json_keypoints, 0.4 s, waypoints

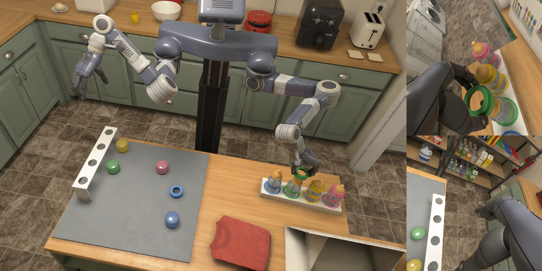R 400 -413 405, 0 0 -100, 91 -42 0, 96, tips 15 -12 123, 21 106 124, 4 106 125, -13 107 122, -28 104 102. L 443 439 184, 1 0 -100, 18 -98 0, 50, tips 14 -14 124, 24 -79 125, 7 -80 125, -10 -43 56, -22 -42 51. Base. Camera 1198 104 1113, -68 -7 -73, -17 98 7
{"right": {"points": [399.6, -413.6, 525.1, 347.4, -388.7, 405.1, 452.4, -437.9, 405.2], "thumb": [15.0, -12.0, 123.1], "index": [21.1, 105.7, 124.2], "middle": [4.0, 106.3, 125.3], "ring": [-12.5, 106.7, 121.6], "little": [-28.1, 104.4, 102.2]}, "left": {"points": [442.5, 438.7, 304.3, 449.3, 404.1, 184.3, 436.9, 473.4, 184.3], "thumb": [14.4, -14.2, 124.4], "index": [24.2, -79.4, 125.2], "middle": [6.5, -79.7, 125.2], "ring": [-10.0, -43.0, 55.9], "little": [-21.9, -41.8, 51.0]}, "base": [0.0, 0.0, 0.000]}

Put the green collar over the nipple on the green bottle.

{"right": {"points": [399.7, -413.7, 525.0, 347.6, -388.6, 405.0, 452.6, -437.9, 405.1]}, "left": {"points": [440.1, 452.1, 275.5, 447.1, 413.5, 158.7, 437.3, 468.0, 153.3], "thumb": [16.0, -46.2, 116.4], "index": [22.2, -61.9, 122.2], "middle": [6.7, -63.6, 121.2], "ring": [-10.1, -43.2, 55.8], "little": [-21.4, -41.4, 51.3]}, "base": [0.0, -0.1, 0.000]}
